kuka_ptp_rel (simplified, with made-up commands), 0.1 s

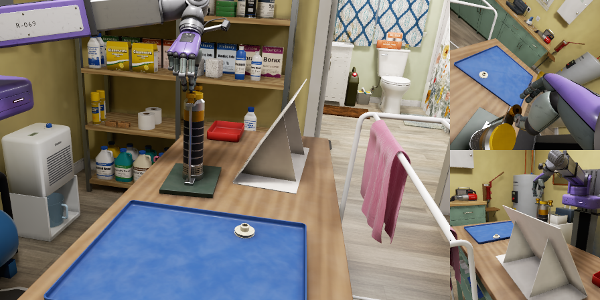R joints -26 99 148 -36 -112 105, 628 159 304, 1 0 -100, 2 -100 0, 33, tips 15 23 122, 24 72 123, 6 72 123, -8 31 78, -18 32 70. Torso joints 705. Base. Camera 908 -838 503, -17 92 -34, 98 19 5

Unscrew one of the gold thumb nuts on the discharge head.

PTP_REL {A1 0.06, A2 -0.44, A3 1.5, A4 0.40, A5 -0.33, A6 1.65}
GRIP(33.7)
